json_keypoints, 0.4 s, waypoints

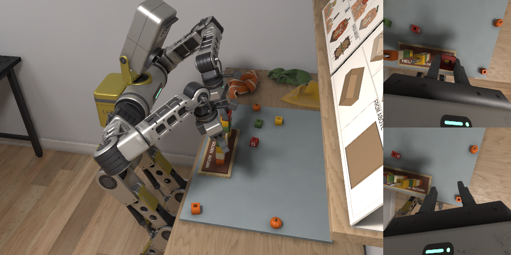R 409 -276 275, 34 16 -93, 42 -91 0, 47. L 393 -90 260, 34 -2 -94, -6 -100 0, 29. Base. Camera 549 -1208 1027, -20 78 -59, 97 22 -4
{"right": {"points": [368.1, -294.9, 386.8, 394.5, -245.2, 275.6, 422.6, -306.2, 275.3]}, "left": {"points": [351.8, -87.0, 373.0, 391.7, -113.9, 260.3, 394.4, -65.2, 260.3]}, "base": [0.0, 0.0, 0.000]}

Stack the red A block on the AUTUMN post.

{"right": {"points": [368.4, -294.7, 386.5, 394.9, -245.0, 275.3, 422.9, -305.9, 275.0]}, "left": {"points": [332.1, -95.0, 372.7, 373.6, -114.3, 260.1, 373.5, -75.5, 260.1]}}
